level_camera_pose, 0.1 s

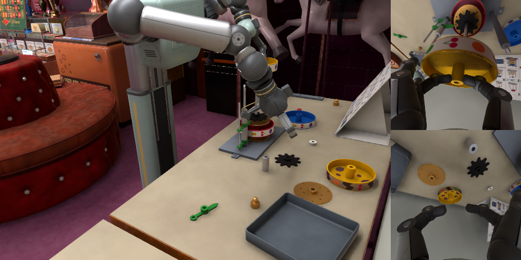R 249 412 829, 49 87 11, -8 -8 99, 34, tips 0 -26 129, 23 102 129, 0 25 131, -23 103 129. L 202 271 1111, 25 86 -44, 74 12 66, 17, tips 0 21 130, 23 -78 145, 0 -14 130, -23 -78 145. Base. Camera 1385, -3 43 90, 100 6 0
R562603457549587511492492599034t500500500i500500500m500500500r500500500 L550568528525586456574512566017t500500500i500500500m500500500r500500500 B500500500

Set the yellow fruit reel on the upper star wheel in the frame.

R562603457549587510492493599034r500500501 L550569527525586455574513566003t500480487m500526482
